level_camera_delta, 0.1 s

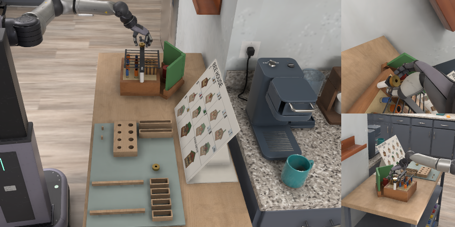R -82 918 1572, -2 100 0, 100 1 4, 36, tips 13 16 105, 20 65 105, 5 64 105, -8 34 53. Base. Camera 1897, 4 65 76, 100 -6 0

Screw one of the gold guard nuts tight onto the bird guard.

R501500499500435499499t500500500i500499500m500499500r500500503 B500500500
